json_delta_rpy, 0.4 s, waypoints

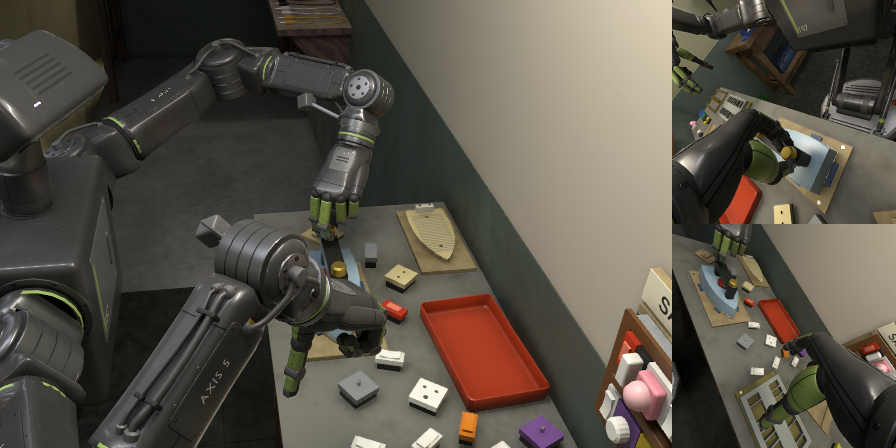R 377 -274 213, 0 1 -100, 82 57 0, 96, tips 15 -12 123, 23 106 124, 6 106 125, -10 40 66, -21 39 60. L 438 116 129, 0 0 -100, 56 83 0, 15, tips 15 -31 124, 24 -61 126, 6 -61 125, -9 -40 59, -21 -39 54. Base. Camera 271 -856 782, 15 82 -55, 99 -16 3

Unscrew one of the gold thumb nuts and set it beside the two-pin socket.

{"right": {"position": {"x": -0.1, "y": -0.4, "z": -0.3}, "rotation": {"roll": -0.1, "pitch": -0.1, "yaw": 0.4}, "thumb": {"thumb_x": -0.1, "thumb_y": 0.3, "thumb_z": 0.1}, "index": {"index_x": 0.1, "index_y": 0.1, "index_z": 0.0}, "middle": {"middle_x": -0.4, "middle_y": 0.0, "middle_z": 0.0}, "ring": {"ring_x": -0.1, "ring_y": -0.1, "ring_z": 0.3}, "little": {"little_x": -0.2, "little_y": 0.1, "little_z": 0.4}}, "left": {"position": {"x": -0.7, "y": -0.1, "z": 0.3}, "rotation": {"roll": -0.2, "pitch": 0.1, "yaw": 44.0}, "grip": 0.01, "thumb": {"thumb_x": 2.2, "thumb_y": -15.2, "thumb_z": -4.8}, "index": {"index_x": -1.3, "index_y": 8.9, "index_z": -2.4}, "middle": {"middle_x": -0.3, "middle_y": 6.1, "middle_z": -2.6}, "ring": {"ring_x": -0.5, "ring_y": -1.4, "ring_z": -2.7}, "little": {"little_x": 0.1, "little_y": -0.9, "little_z": -1.6}}, "base": {"forward": -0.2, "left": -0.2, "turn_left": 0.0}}
